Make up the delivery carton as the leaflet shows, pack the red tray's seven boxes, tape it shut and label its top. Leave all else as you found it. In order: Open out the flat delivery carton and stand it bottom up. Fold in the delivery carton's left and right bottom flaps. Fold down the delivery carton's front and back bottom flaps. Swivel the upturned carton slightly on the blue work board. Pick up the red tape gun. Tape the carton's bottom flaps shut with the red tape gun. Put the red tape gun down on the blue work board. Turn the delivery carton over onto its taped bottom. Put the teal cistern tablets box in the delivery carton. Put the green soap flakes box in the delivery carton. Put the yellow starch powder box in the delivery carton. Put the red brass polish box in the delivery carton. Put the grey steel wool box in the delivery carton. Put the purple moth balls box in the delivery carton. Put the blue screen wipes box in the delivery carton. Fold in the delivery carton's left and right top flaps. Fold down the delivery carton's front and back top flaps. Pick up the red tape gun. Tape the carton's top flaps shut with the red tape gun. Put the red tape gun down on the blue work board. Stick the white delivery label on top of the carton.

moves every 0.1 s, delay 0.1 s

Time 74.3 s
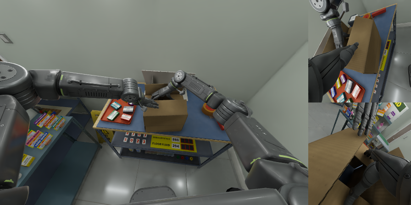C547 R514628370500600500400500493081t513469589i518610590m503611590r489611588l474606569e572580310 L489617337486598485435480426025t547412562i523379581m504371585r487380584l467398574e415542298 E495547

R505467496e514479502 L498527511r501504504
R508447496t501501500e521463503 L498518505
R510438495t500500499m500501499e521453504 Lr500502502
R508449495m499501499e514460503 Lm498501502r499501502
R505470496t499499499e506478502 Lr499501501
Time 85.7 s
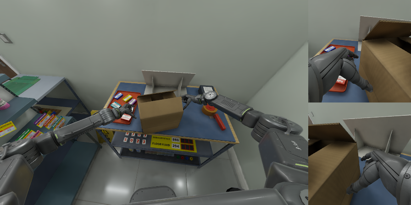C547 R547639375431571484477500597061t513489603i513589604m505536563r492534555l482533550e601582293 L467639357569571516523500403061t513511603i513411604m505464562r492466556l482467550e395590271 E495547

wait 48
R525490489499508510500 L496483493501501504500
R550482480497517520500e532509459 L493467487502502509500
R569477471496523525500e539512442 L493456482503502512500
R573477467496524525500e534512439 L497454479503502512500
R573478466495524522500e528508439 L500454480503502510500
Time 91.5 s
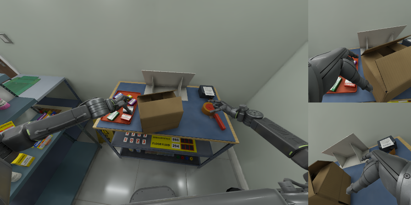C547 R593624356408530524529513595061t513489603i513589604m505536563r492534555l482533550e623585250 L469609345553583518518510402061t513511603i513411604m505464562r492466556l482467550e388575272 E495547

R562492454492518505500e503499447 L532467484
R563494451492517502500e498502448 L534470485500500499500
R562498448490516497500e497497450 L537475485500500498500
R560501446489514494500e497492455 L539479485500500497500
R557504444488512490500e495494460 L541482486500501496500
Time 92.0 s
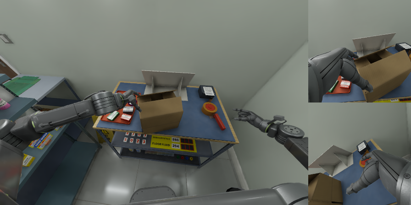C547 R621622337416532543552526582061t513489603i513589604m505536563r492534555l482533550e623583228 L485596339553582519518511402061t513511603i513411604m505464562r492466556l482467550e396574282 E495547

R555507443486510487500e491500464 L543484486e530494528
R552510441484509484500e488505467 L544487486500502497500e531484529
R550512440482510484500e486508471 L544490485500502497500e532476528
R548513439480511483500e485510475 L544494485500503498500e534473526
R547515438478513483500e484512479 L545497485501504499500e537472525
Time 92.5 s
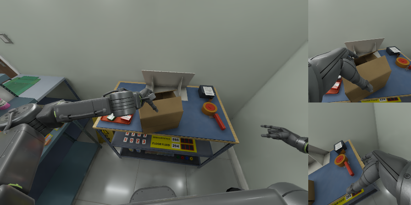C547 R646627312433558545569529566061t513489603i513589604m505536563r492534555l482533550e617585213 L505590334557580518516510402061t513511603i513411604m505464562r492466556l482467550e410567295 E495547

R545516437475515483500e484515483 L545500486501504499500e539472522
R544517437473517484500e485517489 L545502486501505499500e541471520
R542517437472520484500e489511490 L544503486501505499500e543471517
R539518438471521484500e493506493 L544504486501505500500e544479513
R536518440471522485500e497502496 L544506486501505500500e544492510
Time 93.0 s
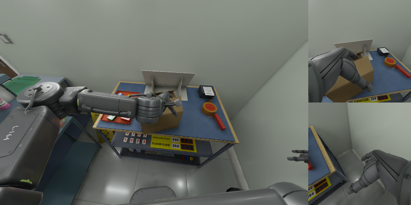C547 R667635285461587530590529534061t513489603i513589604m505536563r492534555l482533550e612590207 L526590328560579515510511401061t513511603i513411604m505464562r492466556l482467550e428555304 E495547

R534518442470522486500 L544508486501506500500e544501508
R531518444470523486500 L544510486501506501500
R529518447470523486500 L544510486501506501500
R527518448471524487500 L544511486501506501500e541521500
R524517452473523488500 L541512487502506500500e536530497
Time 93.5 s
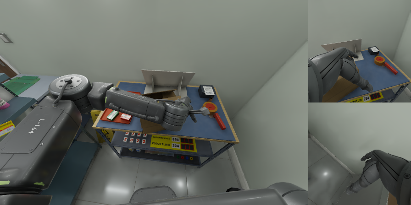C547 R683643260486599497599514491061t513489603i513589604m505536563r492534556l482533550e614587209 L546594322559580511500513401061t513511603i513411604m505464562r492466556l482467550e447557307 E495547

R516511467481516491500 L528508491501504500500e526526496
R507505482 L512504495
R501500493496503498500
hold
hold
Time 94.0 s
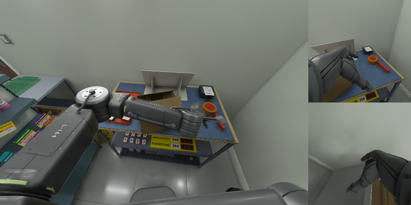C547 R688648249493597479596501472061t513489603i513589604m505536563r492534556l482533550e615587212 L555598320559580509496514401061t513511603i513411604m505464562r492466556l482467550e453564306 E495547

hold
hold
R499500499
R499500499
hold
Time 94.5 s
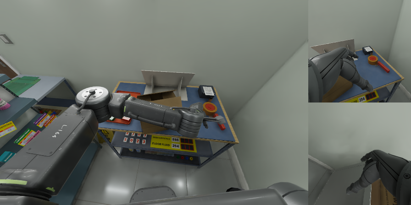C547 R688648249493597478596500472061t513489603i513589604m505536563r492534556l482533550e616587212 L555598320559580509496514401061t513511603i513411604m505464562r492466556l482467550e453564306 E495547

hold
hold
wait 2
B502502503
B509506515
B520512531
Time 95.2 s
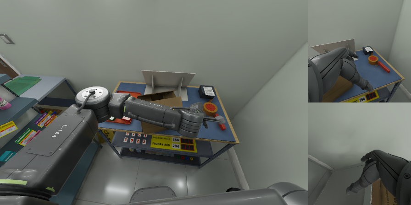C547 R688649250493597479596501472061t513489603i513589604m505536563r492534556l482533550e614587214 L555597320559580509496514401061t513511603i513411604m505464562r492466556l482467550e452564307 E495547

B530519547
B536524558
B540527565
B541528566
B539526562
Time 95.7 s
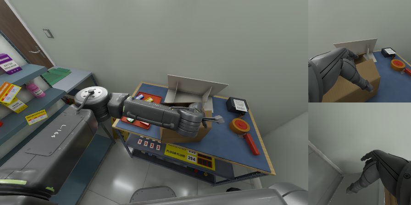C547 R688648249493597478596500472061t513489603i513589604m505536563r492534556l482533550e616587211 L555598320560580508496513401061t513511603i513411604m505464562r492466556l482467550e453564304 E495547

B533522553
B525517541
B515510525
B506503510
hold
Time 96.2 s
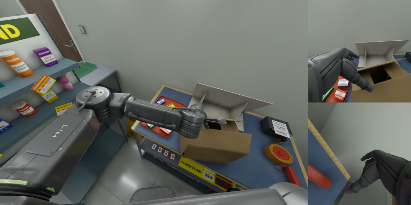C548 R690648248493597478596500472061t513489603i513589604m505536563r492534556l482533550e617587211 L556597319560580508496513401061t513511603i513411604m505464562r492466556l482467550e456564304 E495547

hold
hold
hold
hold
hold
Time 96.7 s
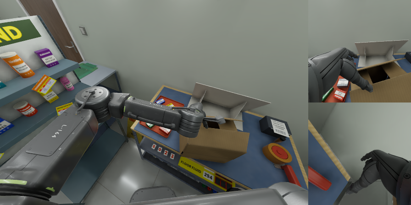C547 R688648249493597478596500472061t513489603i513589604m505536563r492534556l482533550e616587212 L555598320560580509496514401061t513511603i513411604m505464562r492466556l482467550e453564306 E495547

hold
hold
hold
hold
hold
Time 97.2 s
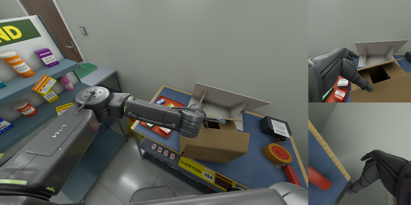C547 R688649249493597478596500472061t513489603i513589604m505536563r492534556l482533550e615587213 L555598320559580509496514401061t513511603i513411604m505464562r492466556l482467550e453564306 E495547

hold
hold
Ri501500500m500500504r500500501
Ri502500501m499503519r500499513l501498505
Ri504500500m498522536r498510534l500501523
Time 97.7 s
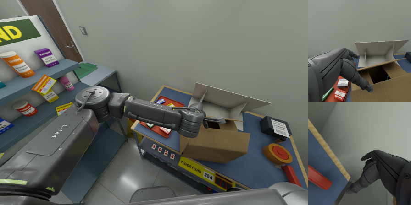C547 R688648249493597478596500472061t513489603i514589604m505536569r492533559l482532551e616587213 L555598320559580509496514401061t513511603i513411604m505464562r492466556l482467550e453564306 E495547

Rm498543537r497537544l497523539
Ri503500500m499549522r497550533l494548532
Rm500529506r499545512l495550513
Rm500516499r501521501
Rr501511498l499514495
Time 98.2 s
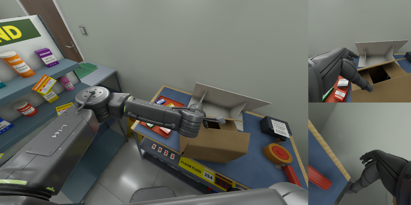C547 R689648249493597478596500472081t513489603i518589604m503586605r489585603l477581589e616587213 L555598320559580509496514401061t513511603i513411604m505464562r492466556l482467550e453564306 E495547

Rm500504500l499507497
E497500
E481498
E454496
E420493
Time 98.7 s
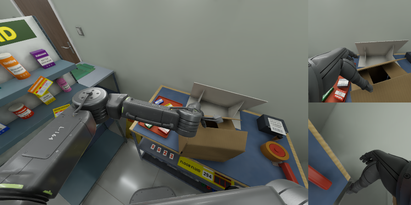C547 R687649263495597478598500479081t513489603i518589604m503590605r490590602l476588586e617587221 L549598323559580513503514401061t513511603i513411604m505464562r492466556l482467550e448564302 E491547

E390490
E368488
E358487
E361487
E376489
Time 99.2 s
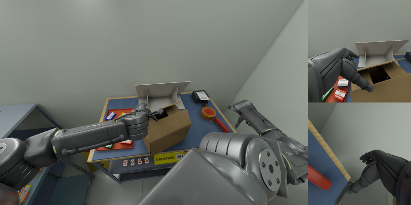C544 R635650362508597479592500538081t513489603i518589604m503590605r490590602l476588586e602588288 L488599333541580544559514420061t513511603i513411604m505464562r492466556l482467550e417565258 E456544

E402491
E437494
hold
hold
hold
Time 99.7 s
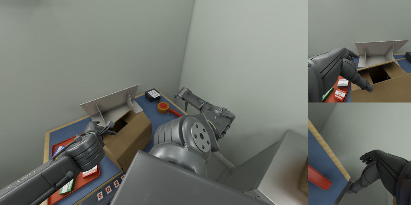C542 R568650405517597484568500573081t513489603i518589604m503590605r490590602l476588586e568589324 L446600318519580557587514452061t513511603i513411604m505464562r492466556l482467550e413566220 E431541

hold
hold
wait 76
R493501500504495501500t500507501i500495501m500498500r500498500l500499501
R485504502508491502500t500513501i500487501m500492500r500492500l501495503
R478506504512488503500t500517501i500484501m500488500r500488500l501491504
